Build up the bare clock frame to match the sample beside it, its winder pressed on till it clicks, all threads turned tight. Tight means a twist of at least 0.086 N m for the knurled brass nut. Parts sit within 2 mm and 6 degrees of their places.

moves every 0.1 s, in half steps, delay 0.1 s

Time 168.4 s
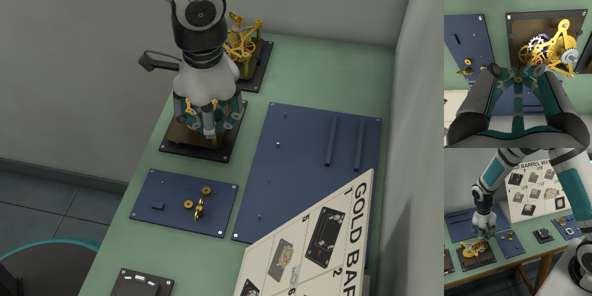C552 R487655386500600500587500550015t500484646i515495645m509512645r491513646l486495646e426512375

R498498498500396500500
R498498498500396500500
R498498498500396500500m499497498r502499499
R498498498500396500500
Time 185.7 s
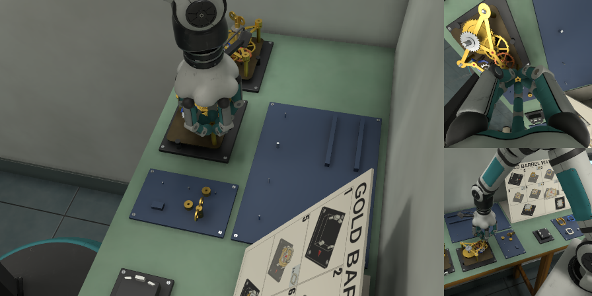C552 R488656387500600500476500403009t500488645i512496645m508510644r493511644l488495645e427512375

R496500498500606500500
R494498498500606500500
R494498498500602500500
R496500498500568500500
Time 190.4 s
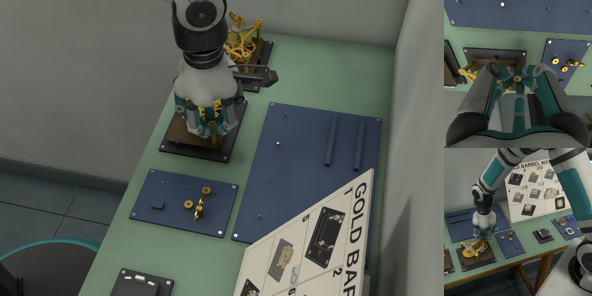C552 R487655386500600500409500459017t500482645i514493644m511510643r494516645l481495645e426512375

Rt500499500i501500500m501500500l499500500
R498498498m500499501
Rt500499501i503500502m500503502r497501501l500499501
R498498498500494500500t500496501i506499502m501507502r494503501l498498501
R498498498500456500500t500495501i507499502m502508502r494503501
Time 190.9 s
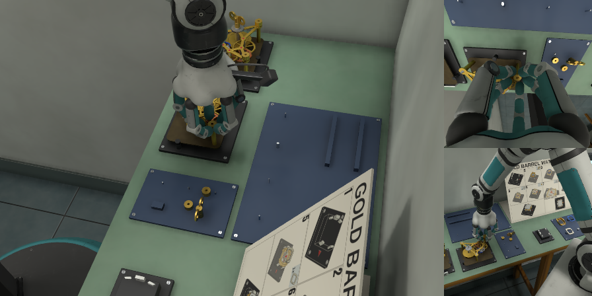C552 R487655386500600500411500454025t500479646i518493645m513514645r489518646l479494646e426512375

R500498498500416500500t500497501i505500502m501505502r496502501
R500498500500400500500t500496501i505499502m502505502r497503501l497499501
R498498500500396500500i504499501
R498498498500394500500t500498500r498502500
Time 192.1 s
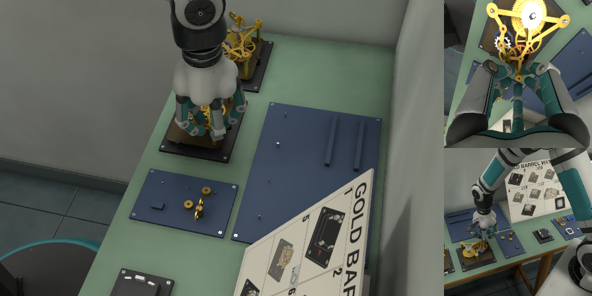C552 R487655387500600500591500459028t500478646i521493646m512517647r487518646l480493646e426511375

R498498498500396500500t500502500i498501500m499498500r501499500l502501500
R498498498500412500500t500501500i499500500m499499500l501500500
R498498500500452500500t500504498i494502497m496495497r504495497l506502497
Rt500501501i500500501m500500501r500500501l500500501
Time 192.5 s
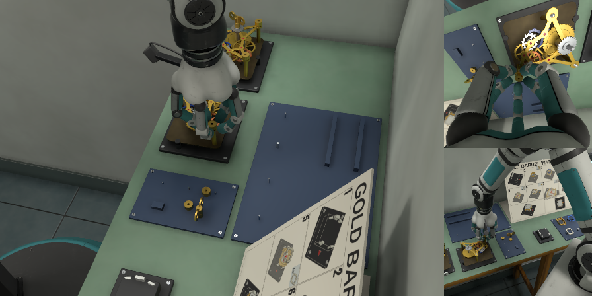C552 R487655387500600500598500518022t500481646i517494645m510514645r488516645l483494645e426511375

R498500498t500501500i499500500m499499500r501499500l501500500
Rt500505498i494502497m496494497r504495497l506502497
Rt500499501i501500501m501501501r500500501l498500501
Rt500498501r498502502l497499502
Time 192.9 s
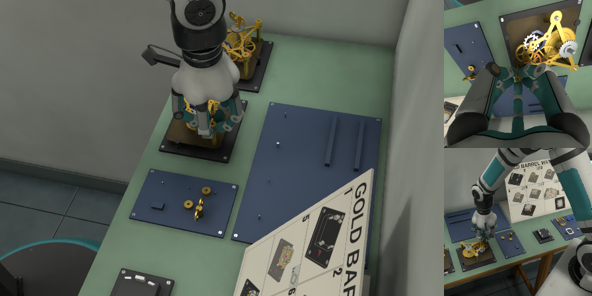C552 R487655387500600500598500518015t500484645i514495644m509512645r491513644l487496644e426512375

Rt500501502i505499503r497504503l499500503
R500500498t500504501i503499501r498502501l503501501
Rt500505500l505501500
Rt500503498i494502498m497495498r504495498l504501498
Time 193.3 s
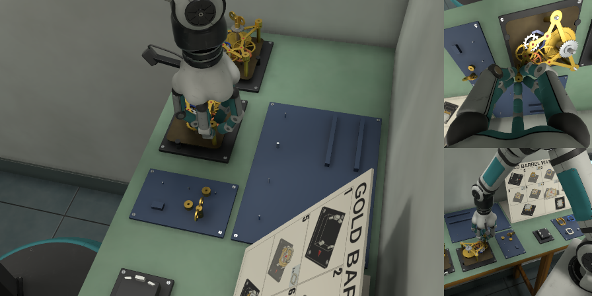C552 R487655386500600500598500518019t500486647i518494646m511515647r488516647l486495647e426512375

Rt500506496i487504495m492490495r508489495l510503494
Rt500510493i482506490m489485490r511485490l515505490
R498498500500502500500t500507496i489504494m492490493r507491494l511504493
R498496498500536500500m493490493
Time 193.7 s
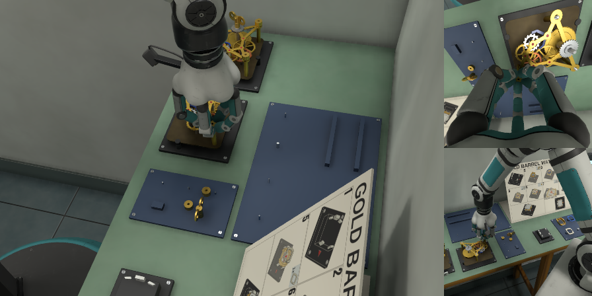C552 R487656386500600500598500518010t500488645i512495645m508511645r491510645l489496645e426512375

R498496498502578500500
R498498498502598500500t500507496i490505494m492490493l511503493
R498498498500604500500t500508496i488506493m489490492r506490494l513501493
R498498498500606500500t500509495i488508492m486490491r505487493l515500492
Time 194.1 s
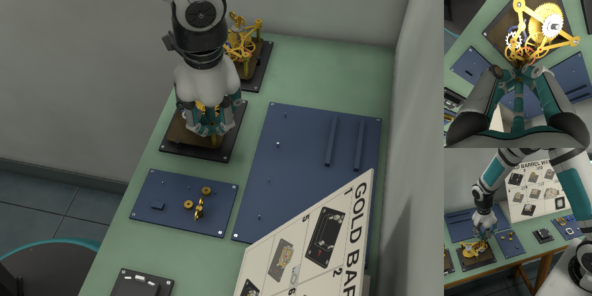C552 R487656387500600500588500453010t500488645i511493645m511509645r495512644l488499645e427512375

R500498498500604500500m486491491r503486493l515499492
R500498498500604500500i490511492m485491491r502485492
R500498498500606500500t500510494i489512491m484490490r502484491l516499491
R500498498500606500500
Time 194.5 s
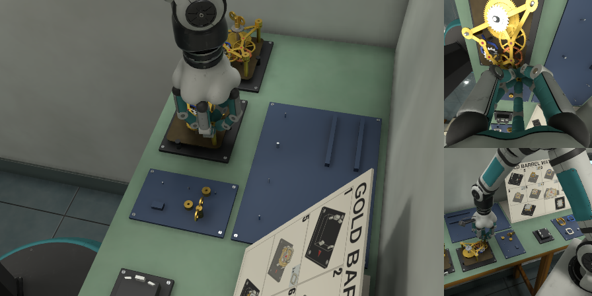C552 R487656387500600500529500404010t500488645i510492644m511509645r492510645l489498645e427512375

R498498496500606500500i490514491m483491489r506487491l516498490
R498498494500606500500m481492489r510490491l515501490
R496498494500604500500i492511494r514491491l512509491
R495498492500592500500r515491490
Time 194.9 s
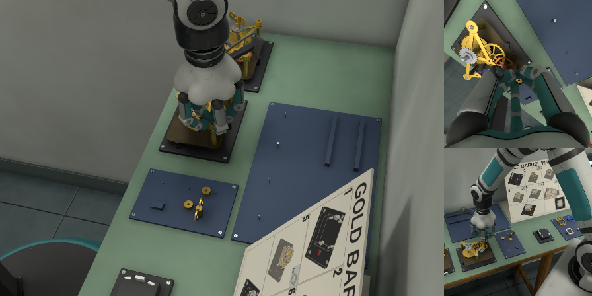C552 R488656387500600500452500412009t500491644i508494643m512507645r487505643l492494644e427512375

R493498491500554500500m479494489r516493491l513505491
Rt500506496i492510494m478496489r517493491l514503491
Ri493510494m477497489r518493490l515502490
Rr518494491l515501490
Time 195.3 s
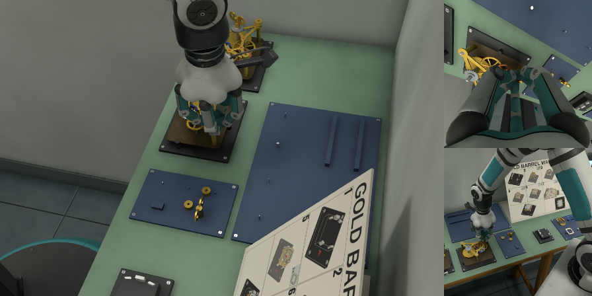C552 R488655387501600501433501426008t500491643i508495643m512506645r488506644l491495644e426512375

Rt500504498i495505497m486496494r509494495l511500494
Rt500501499i499502499m496499499r503499499l502502499
Rt500499500i501500500m500501500r500500499l499502500
Rm501501500l498503500
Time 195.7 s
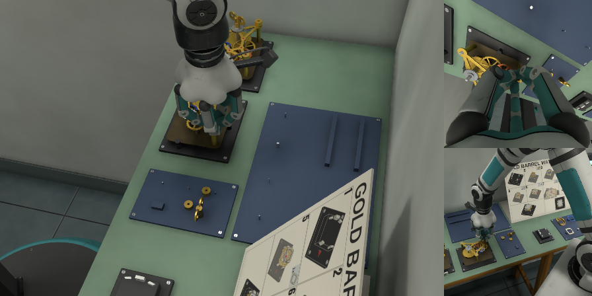C552 R488655387501600501433501426011t500489644i508492644m513505645r487507645l491492644e426512375

Rt500500499i501502500m500502500r500501500l498503500
Ri501502500m500502500r500501500
Rt500498499i505502500m501504500r498504500l497501499
Rt500492500i511502501m502510501r497508501l491500500
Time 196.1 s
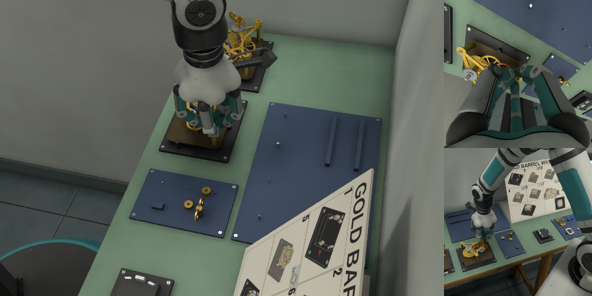C552 R488655387501600500432501426015t500487644i511491644m514507645r486508644l488493645e426512375

Rt500489501i513502502m501510501r499508502l489500501
Rt500490502m500508501r501507502
R500498498500486500500t500495502m500505501r501505502l495499502
R500496500500448500500i502499501m500504501r500504501
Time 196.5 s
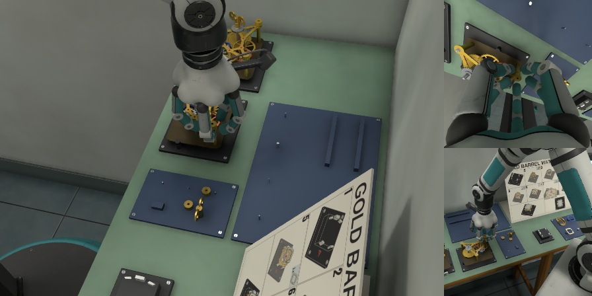C552 R487656386500600500436500423031t500475646i523494646m515518646r486517646l478493646e426512375

R498496500500412500500t500499501i501498501m501503501r499504501l498499501
R498496498500396500500r499503500
R498498498500396500500i501499500
R498498498500396500500m500501500
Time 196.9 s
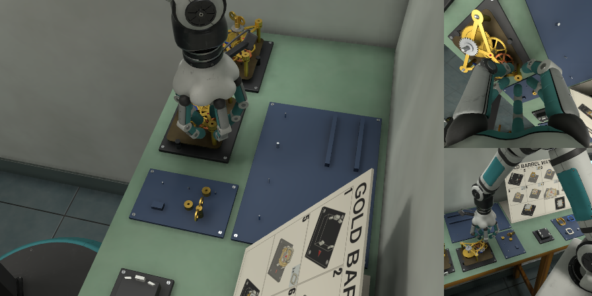C552 R487655387500600500502500400035t500474647i524492647m515520647r485521647l476492647e426512375

R498498498500396500500
R498498498500396500500
R498498498500396500500
R498498498500394500500
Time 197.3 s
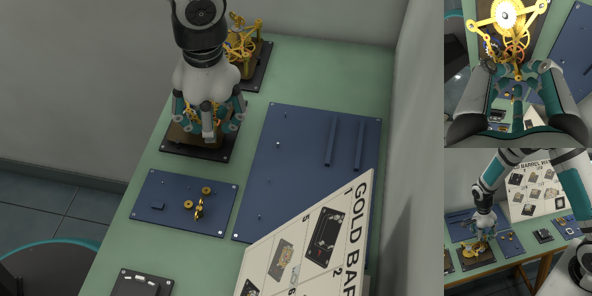C552 R487655386500600500572500431036t500474647i525492647m515521647r485521647l476492647e426512375

R500498498500394500500t500501500m499499500r500499500l501500500
R500500500500396500500t500502499i498501499m498498499r502498499l503501499
R498500500500396500500t500506498i493503497m496494497r504494497l508502497
R498498498500396500500t500503500i497501500m499498500r502498500l502501500
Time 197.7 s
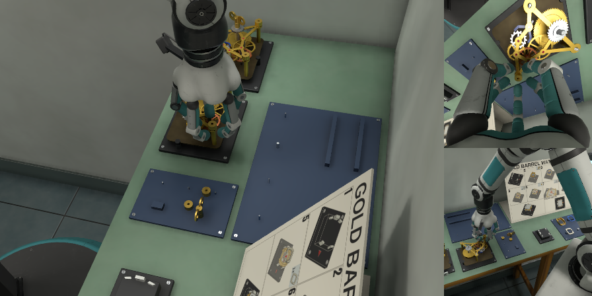C552 R487655387500600500600500503030t500477646i523493645m513519646r486519646l479493646e426512375

R498498498500396500500t500501499i499501499m499498499r501498499l502501499
R498498498500396500500t500499501i502499502m501502502r499502502l498500502
R498498498500396500500t500502501i499500501m499499501r501499501l501500501
R498498498500416500500t500501499i498500499m499498499r501498499l502501499
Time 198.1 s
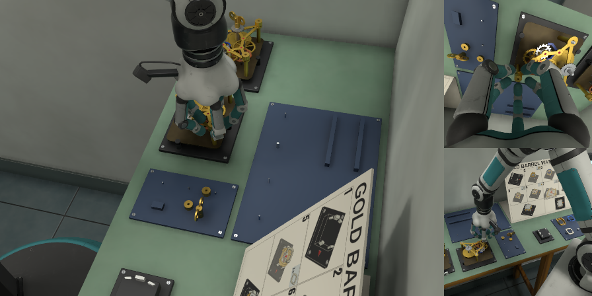C552 R487655386500600500568500573028t500478646i522493646m513518647r487518647l479494647e426512375

R498498498500456500500t500508497i489503495m493491495r507491495l511503495
Rt500501500i499501500m499499500r501499500l501500500
Rt500501500i499501500m499499500r501499500l502500500
Rt500505498i494502497m496494497r504494497l507502497
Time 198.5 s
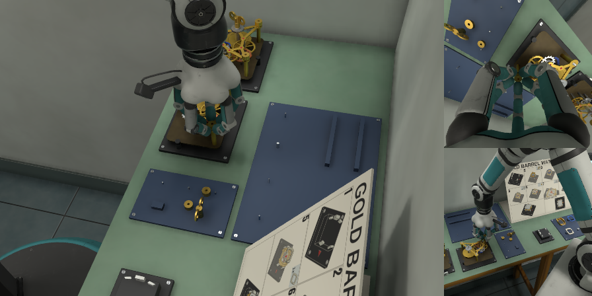C552 R487655386500600500553500585019t500482645i517495645m510514645r490514645l484495645e426512375

R500500500t500498502i502499502m502502502r498502502l497499502
R500502500t500497502
R500502500t500498502i504499503l495499502
Rt500504500i498501501
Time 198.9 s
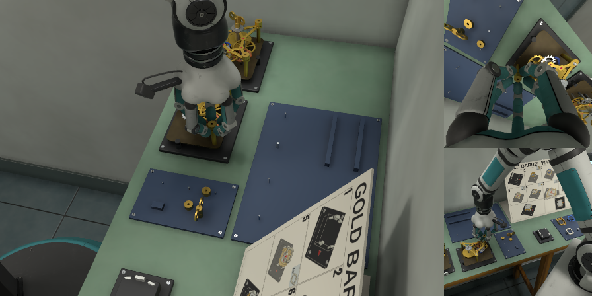C552 R488656387500600500553500585021t500481647i518494646m511514646r489515646l482494647e427512375

Rt500505500i496501500
R498500498t500505500i495502500
Rt500501500i499501499m500501500r501499499l501500500
Rt500503498i495502497m497496498r504495497l506502498
Rt500507495i489504493m493490494r508490494l512504494
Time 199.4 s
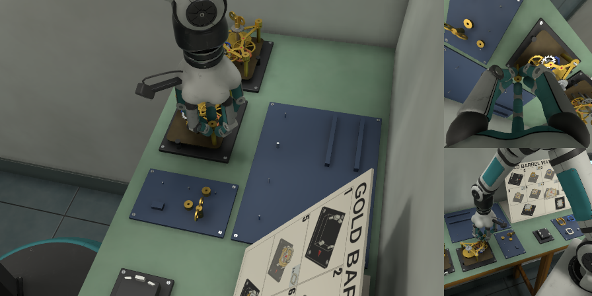C552 R488656387500600500553500585019t500486647i515494647m511515646r489515646l482494646e427512375

Rt500512492i483506489m490486490r510486490l516505490
hold
Ri487505491r508489492
Rt500510494m492491493r508490493l511503493
Ri487504492
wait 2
R500496500500544500500
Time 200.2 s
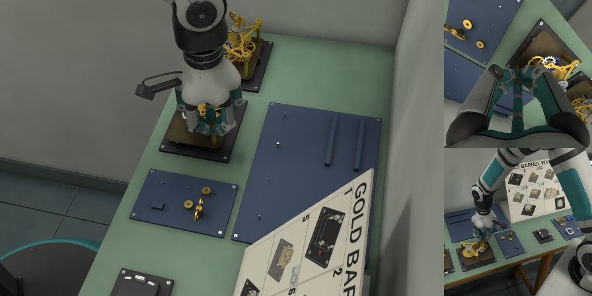C552 R487656387500600500553500585010t500488645i511496644m508510643r492511644l488496644e427512375

R500496500500588500500
R500498500500602500500
R500498500500604498500i489507492m490492493l512501493
R500498500500606498500i490509493r503487493
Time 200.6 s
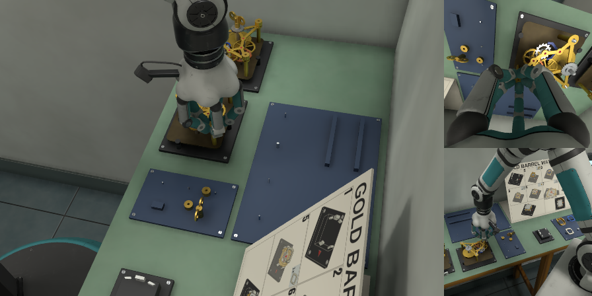C552 R487656387500600500592501539010t500488645i509492644m510509643r496513644l487498643e427512375

R500496498502606500500i492511493r501485492l513498493
R500496498502606500500i492511494m488496494r500485493l514495493
R500498498500606500500i493512494m486498494r500484492l515495493
R502498500500578498500m482497493r501484492l511498495
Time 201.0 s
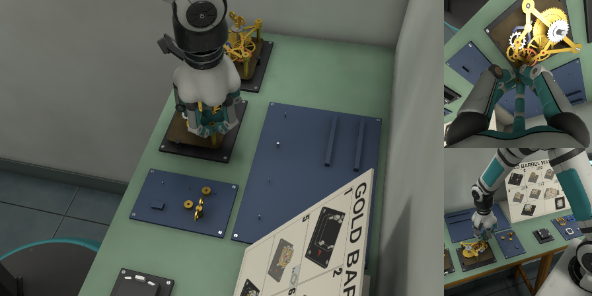C552 R487656386499600500593501462011t500488645i509491644m514507644r494511644l491495642e427512375

R508496503500536498500i489509492m485492491r508492493l507505495
hold
hold
R510496505502546496500
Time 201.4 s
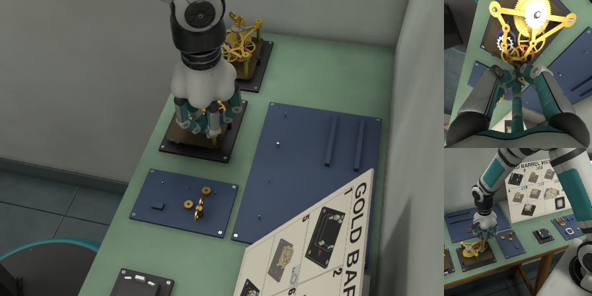C552 R486656386498600499581501441010t500489644i510491644m518506644r493507642l492496641e427512375

R510496505502590496500
R514498505502606496500
R508498499500604498500m484497494r509492493
R508496495500572498500t500506497m485499495r511493493l509501495
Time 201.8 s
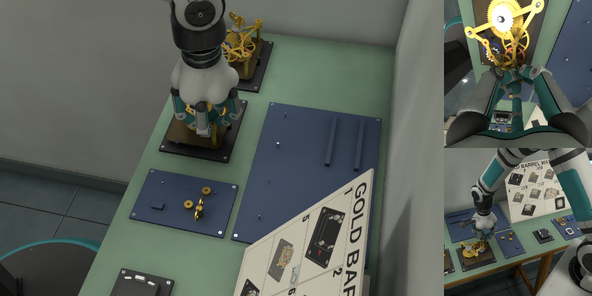C552 R487656387499600500532500405008t500492643i508492643m516502642r491508642l491498641e427512375

R506496494500530498500m486500496
Rr512491492
Rt500506496r512491491l509501494
Rt500505497i492506494m489499497r510492493l508501495
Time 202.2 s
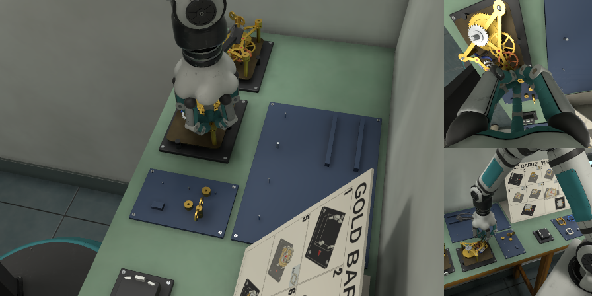C552 R487656388499600500509500400009t500491643i508492643m515502642r491509643l491498642e427512375

Rt500502499i497503498m496500499r504496497l503500498
Rt500499500i501500500m500501500r499500500l499500500
Rm500501500
Rm500502500r500501499
Rt500501499i500501500m501502500r501501500l501500499
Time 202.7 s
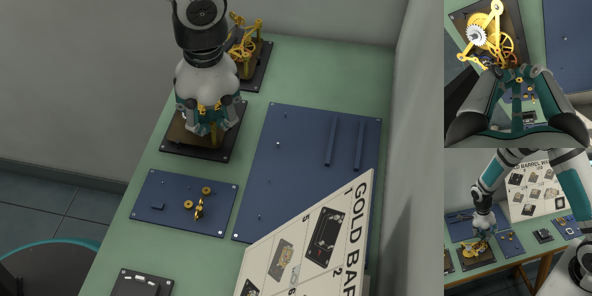C552 R487656387500600500509500400013t500488645i510490644m516503642r489510644l488497643e427512375

Rt500500499i501501499m501502500r500502500l500500499
Rt500493499i506500500m502507501r497507501l494498500
Rt500490501i509501501m500511503r495511502l489497502
Rt500491502i509501502m498511503l487496503
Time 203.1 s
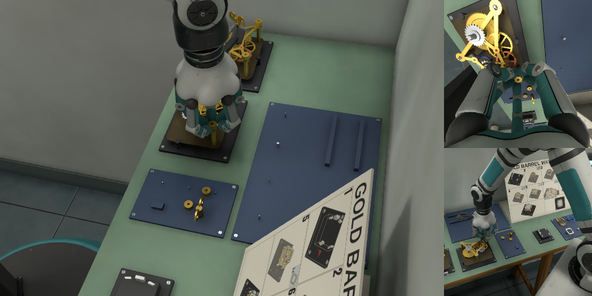C552 R488656387500600500509500400023t500482644i516491645m517510644r487516644l483495643e427512375

Ri506502502m497508503r498504502l493497503
R496494498t500495502i504501501m499506502r500502501
R498488498t500494502i503500501m500504501r500501501
R498476498i503499500m501503500l500500501
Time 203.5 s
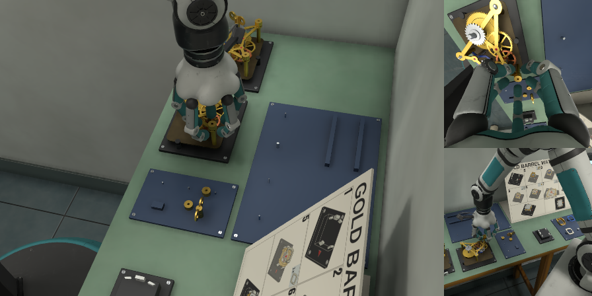C552 R488655387500600500509500400034t500475647i523492646m515519646r485521646l476492646e426511375

R498468498t500499500
R498470498t500499500i502500500m501502500l499500500
R498478498
R498486498
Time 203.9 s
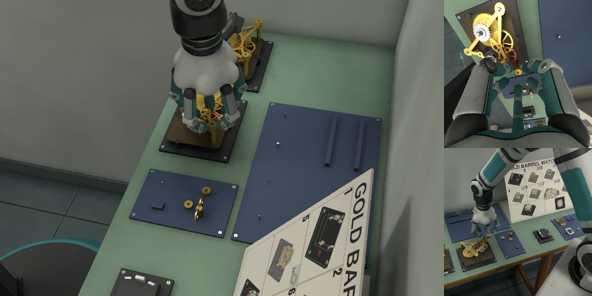C552 R487649387500600500509500400037t500473647i525492646m516521646r485521647l475492647e423509374

R500494500
hold
hold
R498498498
hold
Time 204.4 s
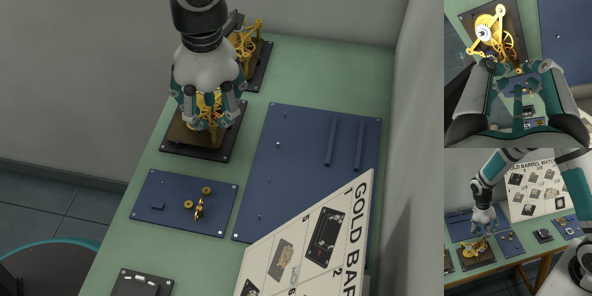C552 R488648387500600500509500400038t500473647i525492646m516522646r485521647l475492646e422508374

hold
R498500494502490500500
R497500490502474500500
R495502482500448500500
R494502474500424500500
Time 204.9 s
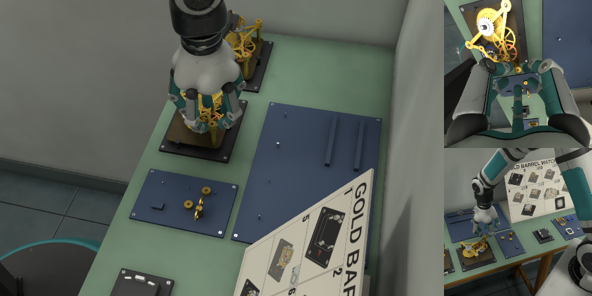C552 R487649385500600500530500405038t500473647i525492646m516522646r485521647l475492646e422508373

R492504469500412500500
R492506467500406498500
R492506467500404500500
R492506469500404500500
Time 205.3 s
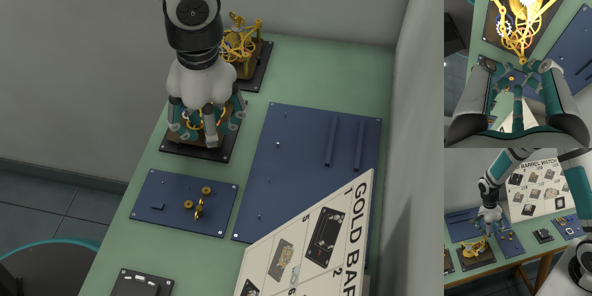C552 R486650378500600500584500446038t500473647i525492646m516522646r485521647l475492646e422508370

R492508469500402500500
R490512467500402500500
R490516467500404500500
R492520467500404500500
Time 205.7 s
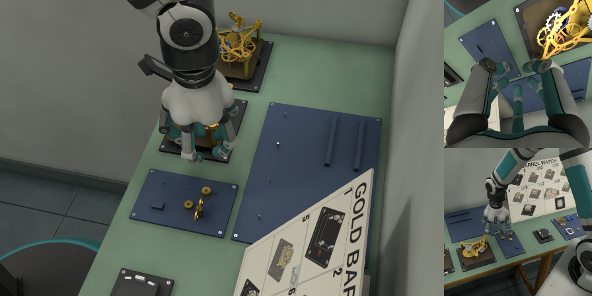C552 R484653372500600501599500516038t500473647i525492646m516522646r485521647l475492646e423509367

R494524468498402500500
R492528469498402500500
R492530471500412500500
R494528478500430498500
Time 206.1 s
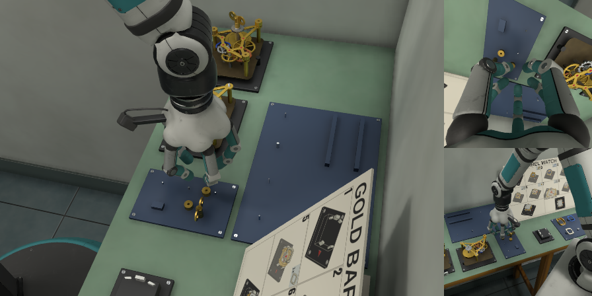C552 R483659365500600500564500577038t500473647i525492646m516522646r485521647l475492646e427512365

R495524484500454498500
R497516492500478500500
R498508498
hold
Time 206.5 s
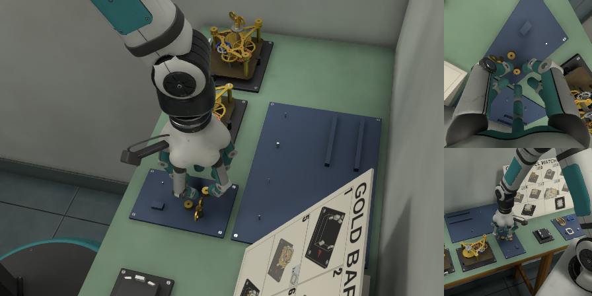C552 R483663363500600500546500589038t500473647i525492646m516522646r485521647l475492646e430514363

hold
hold
R498500500t500502500i499500500m499499500r500499500l501500500
R498504500t500503500r501498500
R498506500500498500500t500502500r501499500
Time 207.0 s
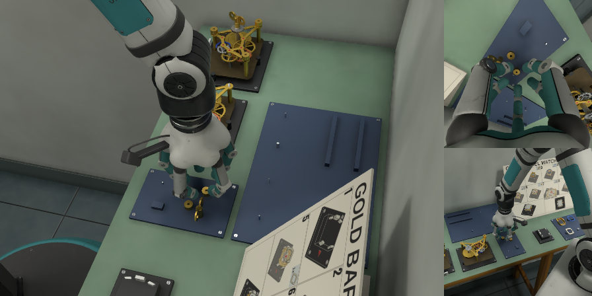C552 R483664363500600500546500589036t500474647i525492646m515521646r485521647l475492646e430514364

R500508500t500507497i491503496m494492496r506492496l509503496
R500508500500498500500t500502500i499500500m499499500r501499500l501500500
R500508500t500504500i498501501m498498501r502498501l502501501
R498512500500498500500t500503501i499500502m499499502r501499502l501500502
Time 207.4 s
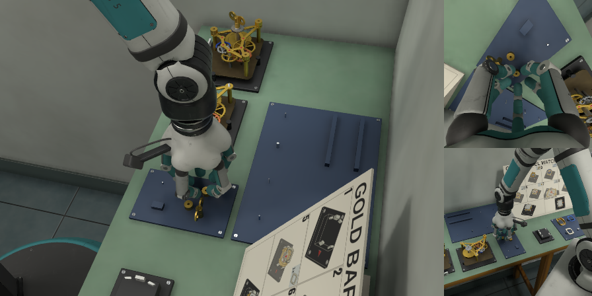C552 R483666363500600500545500589028t500478646i522493646m513518646r487517646l478493646e432515364

R498516500i497501501m498497501l503501501
R498518500t500503499i496501498m497496498r503496498l504501498
R498516500t500509496i488504494m493490494r508489494l512504494
R498512500t500500501i499500500m500499500r500499500l502500500
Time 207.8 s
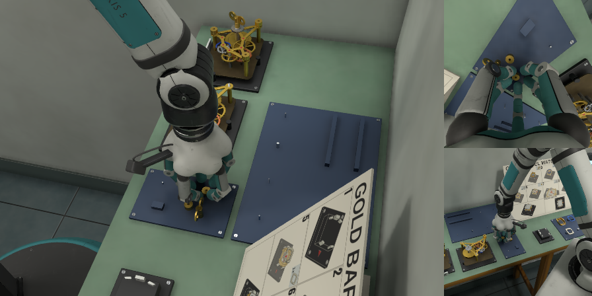C552 R483670364500600500544500590015t500484645i516495645m509513645r491512645l484495645e434518364

R498506498t500497502m502502502r498503502
Rm503504503r496505503l496499503
R498500500
Rr499501500
Rt500499500
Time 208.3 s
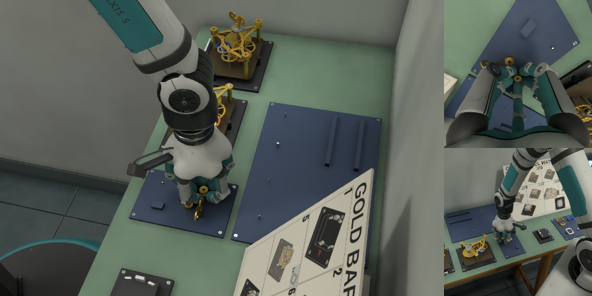C552 R483671364500600500544500590021t500482647i518494646m511514647r489515647l483494647e435519364

Rt500502500i499500500m499499500r501498500l502501500
Rt500505500i496501500m497496500r503496500l505502500
Rt500505500
Ri496502500m497497500r503496500l504501500
Rt500502498i498501498m498498498r502497498l503501498
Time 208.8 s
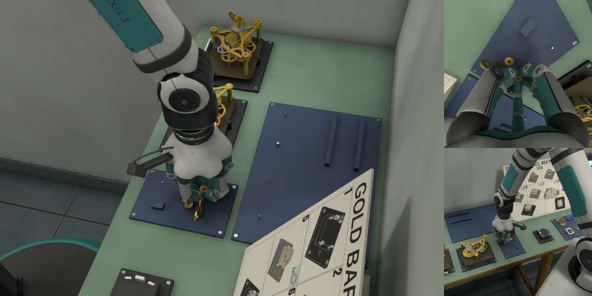C552 R483671364500600500544500590013t500486647i514495646m509512647r491512647l486496647e435519364

Rt500505496i494502496m495494495r505494495l507502495
Rt500506496i493502495m494493494r505493494l509503494
Ri494502497m495493496r504494496l508503496
hold
